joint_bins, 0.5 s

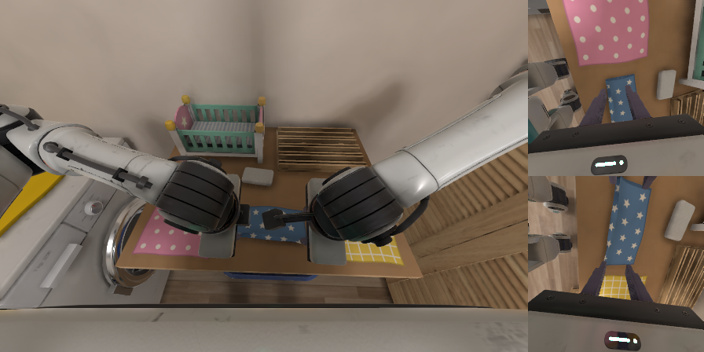R joints 109 26 -112 142 -104 76 31, 306 -100 57, 28 -2 -96, 96 -6 28, 46. L joints 84 25 -90 137 69 -97 18, 316 67 58, 28 -1 -96, 96 -5 28, 45. Torso joints 391. Base. Head 0 52. Camera 145 0 465, 62 0 -79, 0 -100 0

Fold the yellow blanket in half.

136 172 131 116 165 123 64 91 132 109 144 86 162 129 106 90 128 128 128 128 128 128
